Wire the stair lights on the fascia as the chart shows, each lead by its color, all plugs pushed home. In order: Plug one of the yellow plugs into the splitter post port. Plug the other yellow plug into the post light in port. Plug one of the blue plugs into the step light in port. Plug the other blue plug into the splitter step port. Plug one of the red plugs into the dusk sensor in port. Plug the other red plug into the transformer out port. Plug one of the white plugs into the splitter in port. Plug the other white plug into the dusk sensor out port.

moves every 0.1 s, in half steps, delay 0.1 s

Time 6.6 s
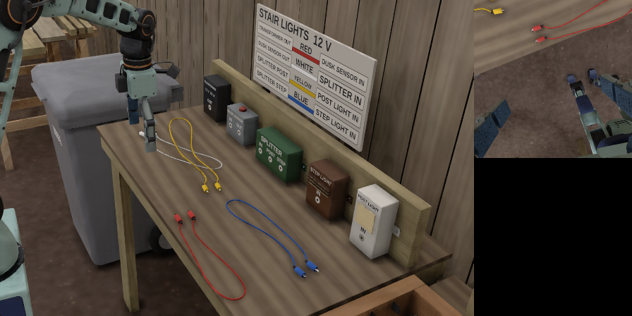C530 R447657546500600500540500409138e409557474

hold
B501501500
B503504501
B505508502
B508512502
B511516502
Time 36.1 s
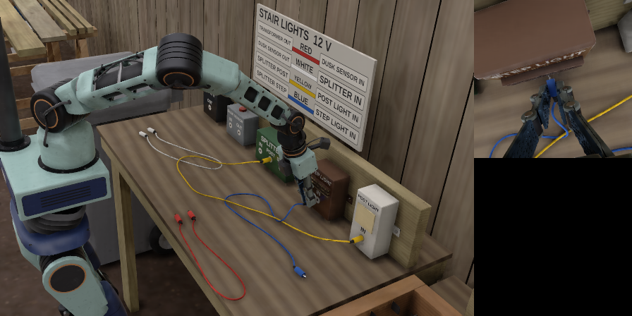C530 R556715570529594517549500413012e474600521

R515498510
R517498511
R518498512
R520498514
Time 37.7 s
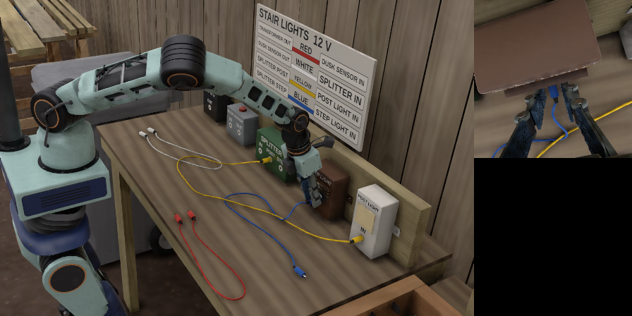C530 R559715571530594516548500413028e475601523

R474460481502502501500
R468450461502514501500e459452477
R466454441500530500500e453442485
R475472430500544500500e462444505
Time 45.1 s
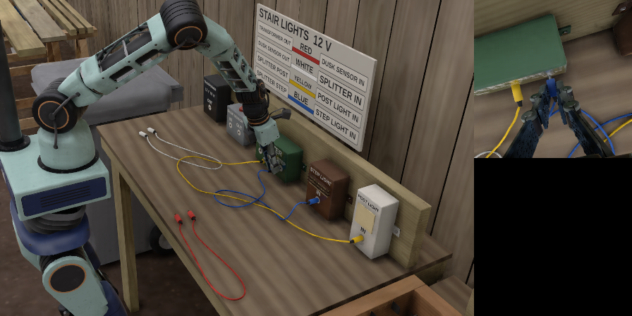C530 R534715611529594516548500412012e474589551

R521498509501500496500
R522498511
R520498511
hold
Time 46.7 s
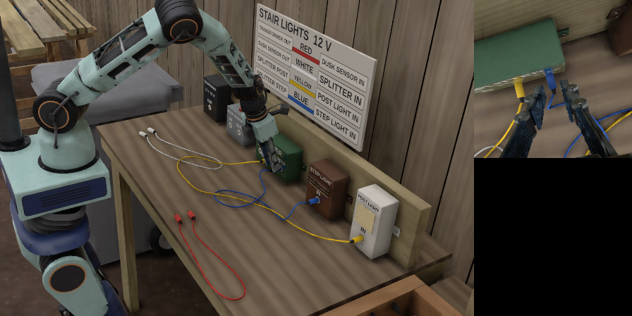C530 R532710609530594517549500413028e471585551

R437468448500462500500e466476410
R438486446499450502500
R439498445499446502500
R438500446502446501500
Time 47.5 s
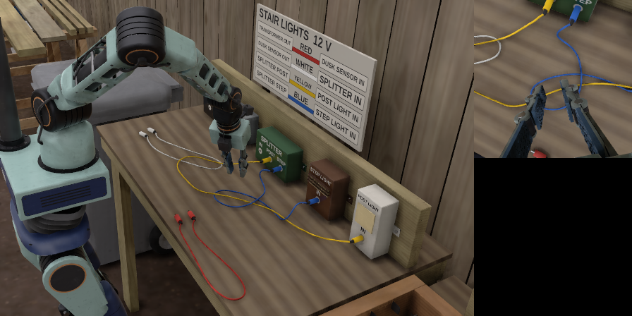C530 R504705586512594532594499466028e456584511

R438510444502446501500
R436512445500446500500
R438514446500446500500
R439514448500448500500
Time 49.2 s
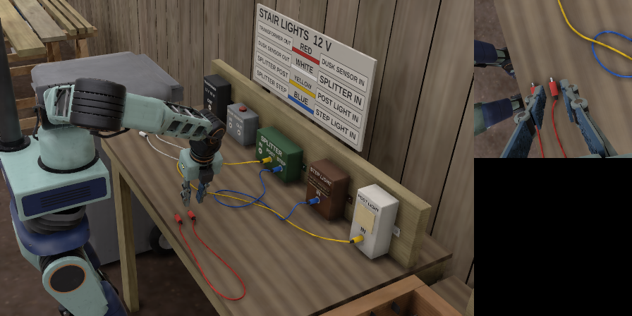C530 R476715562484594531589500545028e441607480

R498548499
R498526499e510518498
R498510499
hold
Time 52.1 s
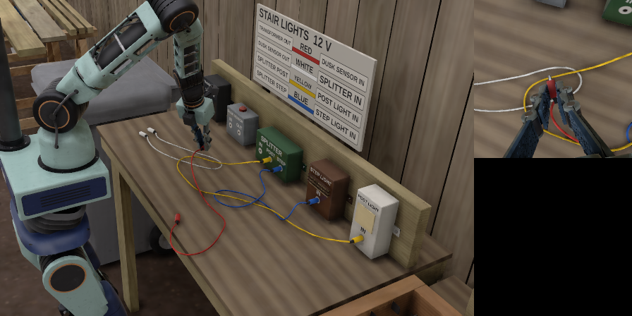C530 R481711638517594529587500450012e467581558

R511502615500544500500
R510508611501544498500
R508512600501538498500
R510516586501532498500e498550578
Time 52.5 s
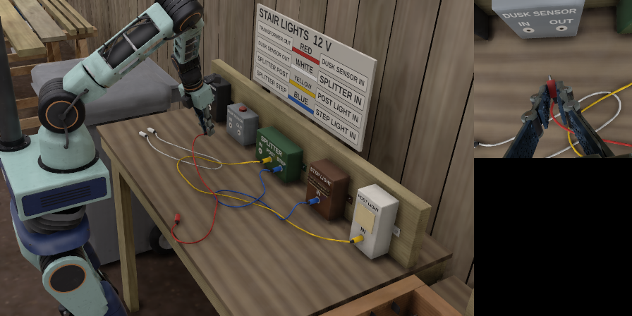C530 R483711664526594522566500424012e468590581

R510516560501524498500
R508512535501514498500
R504506514501506498500
hold
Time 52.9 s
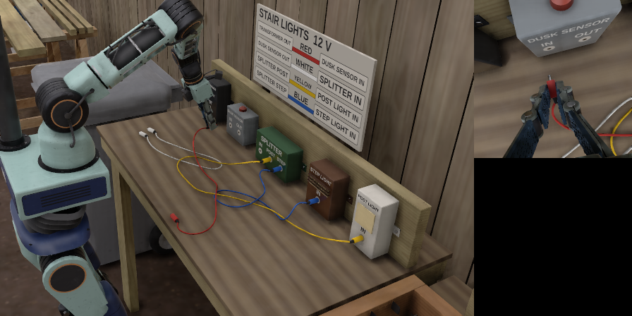C530 R485714678530594517551499414012e467598595

hold
hold
R514500499500500503500
R528500500500502503500
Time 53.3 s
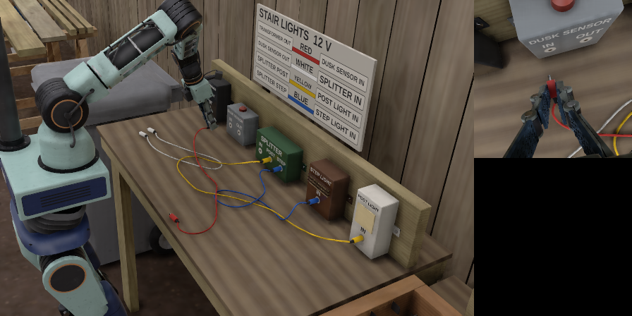C530 R485714678531594517550500413012e467599595

R536502504
R533502507500502500500
R526500509
R522500508
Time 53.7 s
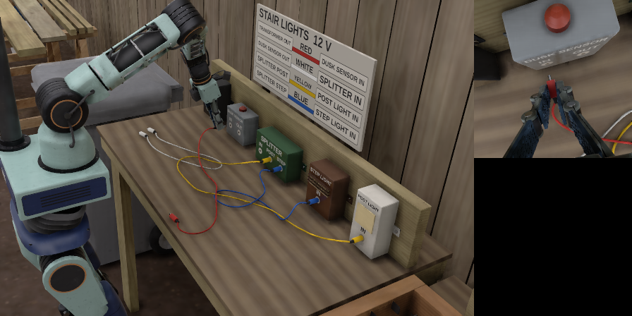C530 R492714679529594517549500413012e469601594

R516500508
R515498510
R514498509
R518498507
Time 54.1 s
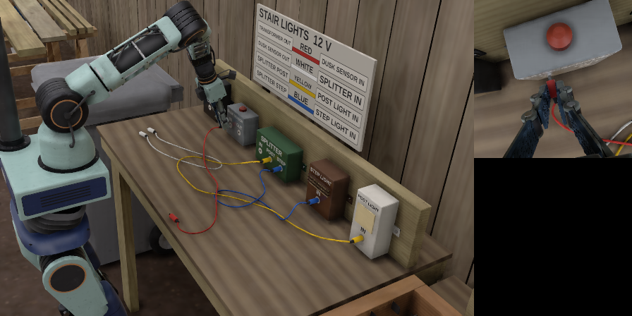C530 R495714681529594516549500413012e470604595

R519498508
R522498508
R524498509
R525498510e504508498
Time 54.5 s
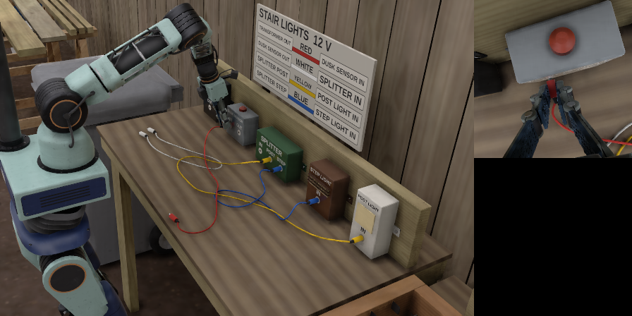C530 R496714682528595516549500413012e470605596

hold
hold
hold
R510498503
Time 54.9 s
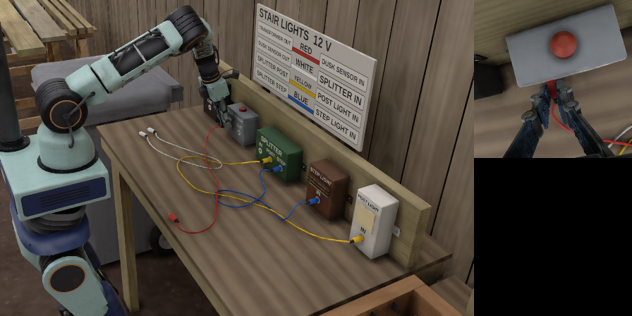C530 R497715682528595516549500413012e471606595

R503498500504500495515
R502500501
hold
hold
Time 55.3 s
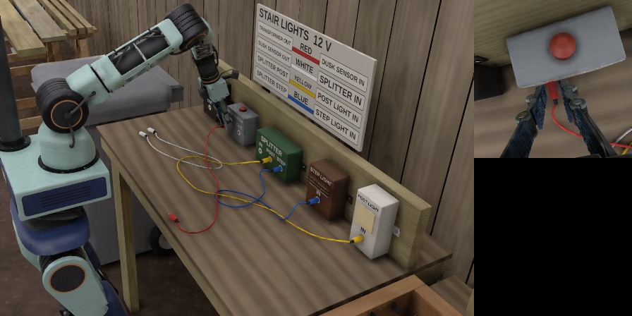C530 R498715682529594517549501413028e471605595

hold
hold
R486480491498500499500
R474462481
R462450458500490500500
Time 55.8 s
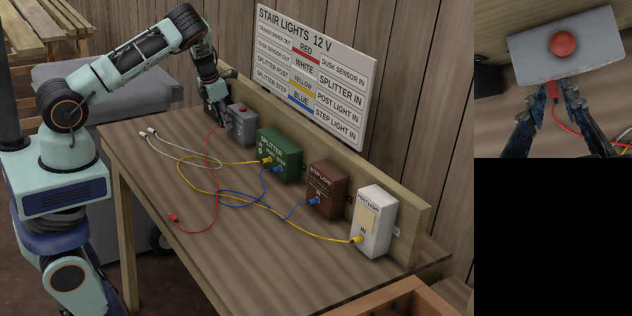C530 R496713682530594517549500413027e470603595

R459454433499478502500e496436429
R464470411500466500500e502440409
R470486395500456500500e504448394
R473494388499452502500
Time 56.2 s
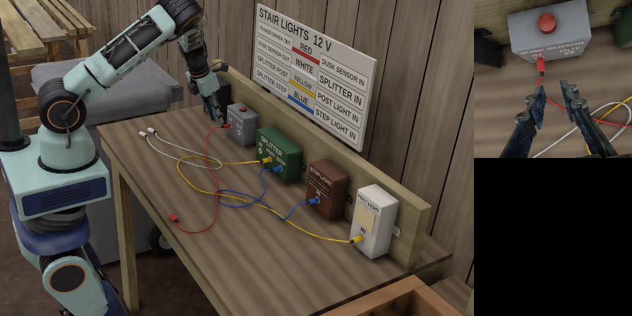C530 R488704668528594521562500421027e468590581

R476498384499450502500
R476500387499450502500
R476500387500452500500e494488378
R476502387500452500500
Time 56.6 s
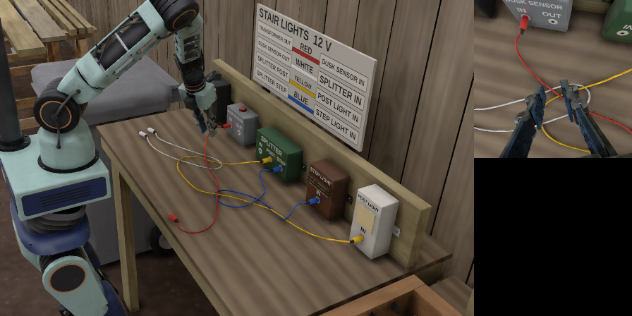C530 R482704643518594529586499449027e467581557

R476504384499450502500
R476506387499450502500
R476508384500450500500e483550347
R476508384500452500500e474564346
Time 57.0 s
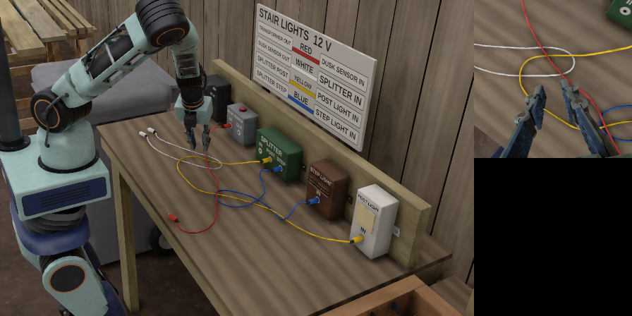C530 R477705618506594533599499483027e464582528

R477508383500452500500
R476508387500452500500
R476510384500450500500
R476512384497450500500
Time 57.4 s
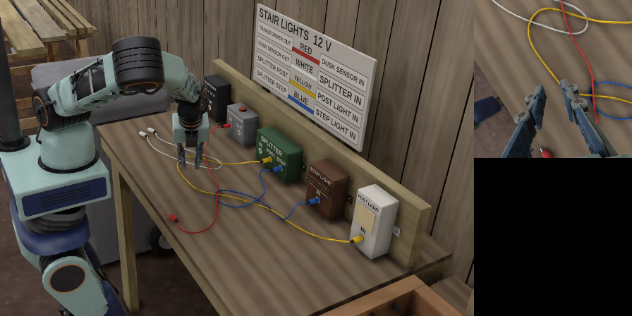C530 R471706593494594534598499519027e454595497

R476512387497452500500e431552420
R479510397497456500500e436544437
R483510411497464500500
R487508437497474500500
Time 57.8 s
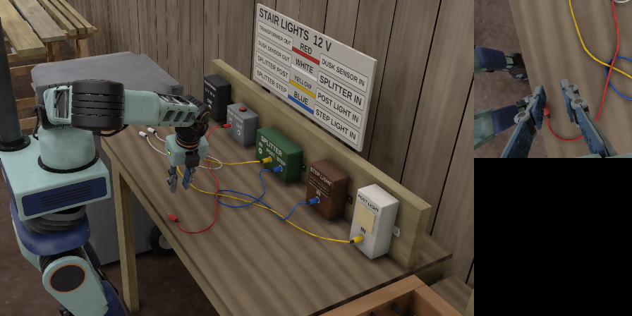C530 R465708568482594529585499553027e439607478

R492504460499482502500
R498502480
hold
R500502500498498499500
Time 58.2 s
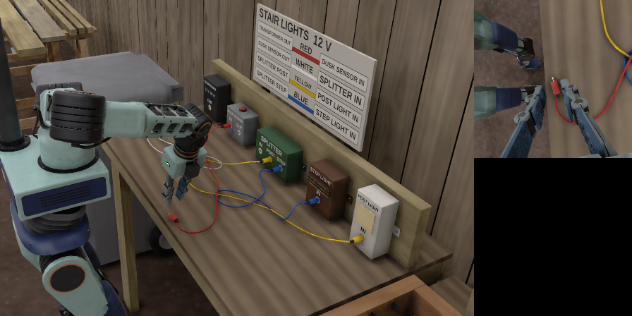C530 R463709558478594527577500564027e432609474

hold
R500500500500500500500
R500502500
R500522500
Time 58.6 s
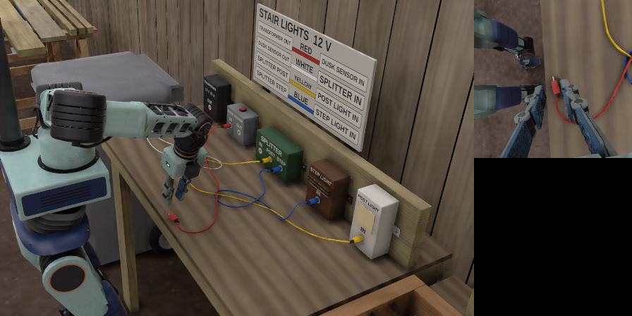C530 R463709558478594526576500565027e433609474

R499546502500498500500
R502562501e530538501
R502566501500498500500e530542499
R500548500e520530501
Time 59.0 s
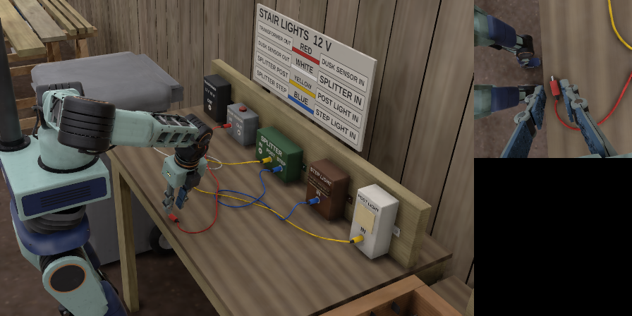C530 R463718559477594526576500565027e437614474

R500526500
R498510499
R500502500
R500502500
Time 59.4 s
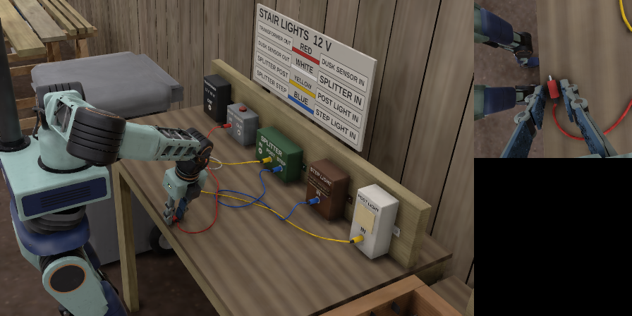C530 R463725559477594526575500566027e440618474

hold
R500502500500500500472
hold
hold
hold
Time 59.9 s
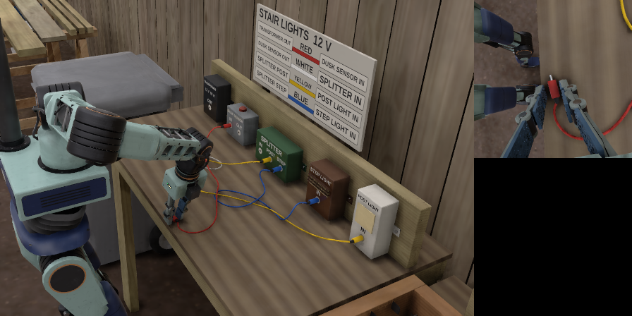C530 R463725559477594526576501566020e440618474

hold
hold
hold
hold
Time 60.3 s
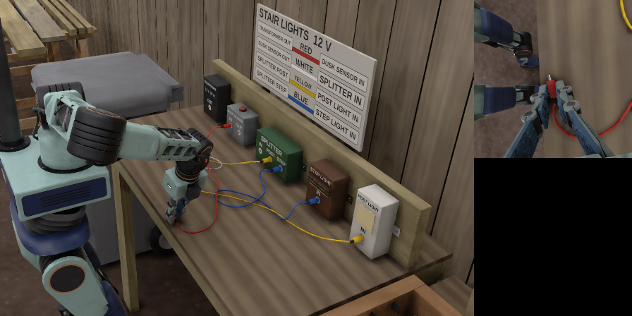C530 R463725559477594526575500566012e440618474

R500480513500506500500
R500458528500512500500
R498448556500522500500
R500448582502530501500e530464530
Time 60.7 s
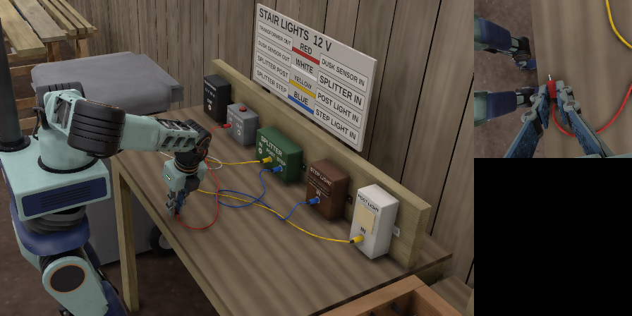C530 R463719563480594527580500560012e440615476

R500466601502534501500e556466549
R500486614502536501500e576466565
R499494618503536500500e582468586
R499494621504536501500e580466602
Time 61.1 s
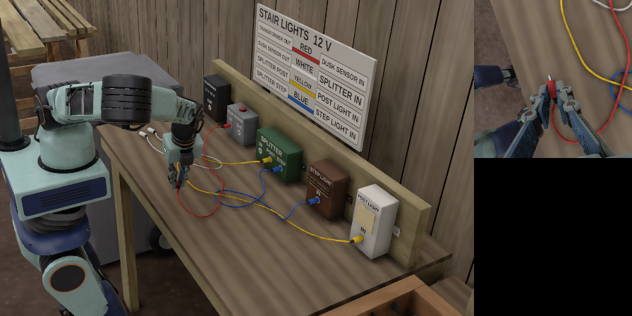C530 R463713586487594531593500538012e452606487

R499494618503536503500e574464612
R499496618502538501500e566468621
R499496618500538500500e558476625
R499496618502536501500e548488625
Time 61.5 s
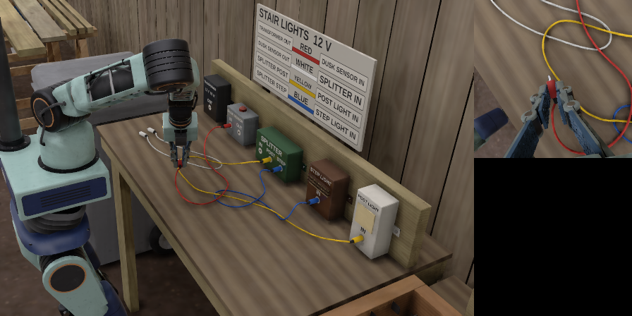C530 R463713612496594533599500510012e469599512

R500496617502536501500e542498622
R501496615500538500500e533508620
R501496615501538498500e525514621
R500496617501538498500e516518619
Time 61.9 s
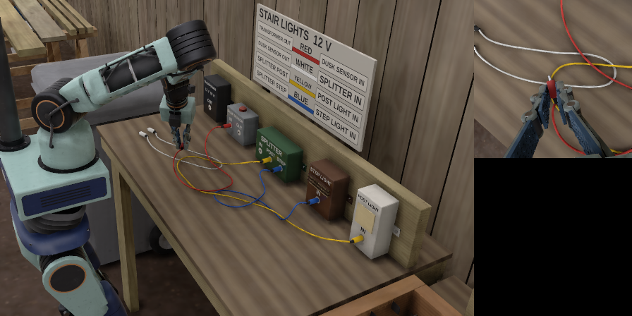C530 R463712638506594533598500482012e478598540

R501498615500536500500
R503498616502536501500
R503498616500538500500
R501498612500538500500e481526614
